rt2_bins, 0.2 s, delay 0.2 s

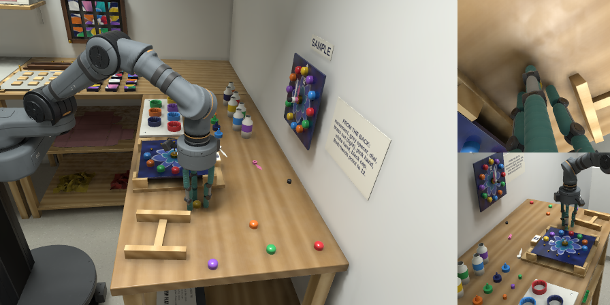R 613 -206 6, 1 0 -100, 16 -99 0, 37. Camera 551 -884 591, 18 83 -52, 98 -17 6

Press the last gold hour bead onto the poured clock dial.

0 128 128 128 128 128 128 213
